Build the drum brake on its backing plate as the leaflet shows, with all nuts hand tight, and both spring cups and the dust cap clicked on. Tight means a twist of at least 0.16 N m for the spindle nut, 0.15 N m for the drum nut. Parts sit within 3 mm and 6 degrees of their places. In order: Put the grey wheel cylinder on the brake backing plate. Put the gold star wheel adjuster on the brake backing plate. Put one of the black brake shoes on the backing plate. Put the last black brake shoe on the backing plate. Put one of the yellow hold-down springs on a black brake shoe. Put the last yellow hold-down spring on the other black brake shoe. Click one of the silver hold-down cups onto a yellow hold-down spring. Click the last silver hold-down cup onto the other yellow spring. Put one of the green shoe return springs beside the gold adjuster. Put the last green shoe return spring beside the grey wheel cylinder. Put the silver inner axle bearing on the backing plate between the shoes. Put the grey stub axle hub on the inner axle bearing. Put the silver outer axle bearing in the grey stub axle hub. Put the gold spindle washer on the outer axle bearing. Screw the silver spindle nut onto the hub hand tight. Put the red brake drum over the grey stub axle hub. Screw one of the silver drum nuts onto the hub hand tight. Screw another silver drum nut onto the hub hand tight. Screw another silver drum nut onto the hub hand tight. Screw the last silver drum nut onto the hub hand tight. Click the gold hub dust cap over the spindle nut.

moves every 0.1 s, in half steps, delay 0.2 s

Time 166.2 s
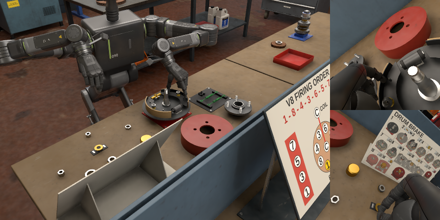C535 R435646504501600500553500415000t514539624i517551625m506544568r490541561l479540555e344614525 L516678545503600498424504564059t520506625i520407626m506457574r490459566l478461559e558635612

L597468526494506509500i499511500
L603476524494508509500i500510500e531496611
L605488523494508510500i500512500e522502612
L607500523492508510500i500513499e515508609
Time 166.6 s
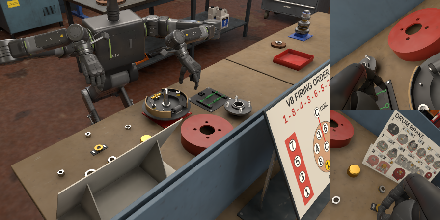C535 R435646505500600500553500415000t514539624i517551625m506544568r490541561l479540555e344614525 L533672550499600495425502566052t515506624i515421626m506457574r490459566l478461559e564633627

L606514525492510510500t500492501i501504499m500500499r500500499
L604526524493510508500t500496501i500502500m499500500r500501500
L596540523493508508500t500492500i500503500
L581556519493506506500t500490499i500503500r500500501
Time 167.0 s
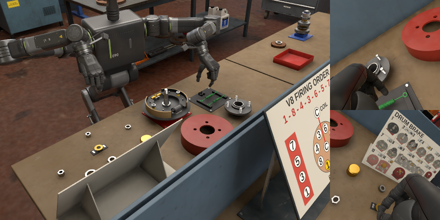C535 R435646505501600500553500415000t514539624i517551625m506544568r490541561l479540555e344614525 L551672553492599492429500570045t515505624i515433625m506457574r490459566l478461559e567634648

Rt501502499 L555564513494504504500i500503500
L527556507t500489500m501500500
L509538504t499487500
L500516500t499487500
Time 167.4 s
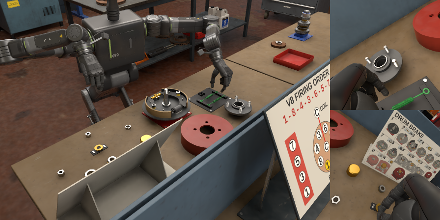C535 R435646505501600500553500415000t515539624i517551625m506544568r490541561l479540555e344614525 L568684557487598488433500574031t516492624i516434625m506457574r490460566l478461559e566639659

Lt500488500
L497498501t500496500
Rt500503499 Lt500497500i500505499m500500499r500500499l501500499
Li499500500m499500500r499500500l501500500
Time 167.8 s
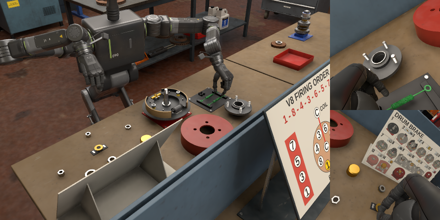C535 R435646505501600500553500415000t515539624i517551625m506544568r490541561l479540555e344614525 L568688557487598488433500574016t515477624i516435625m507457574r490460566l478461559e566640660

Lt500495500
Lt500499500i500499500m500500501
L498498499t501495499i501504499m500500499r500500499l500500499
Lt500498500i500499500m500499500r501500500l500500501
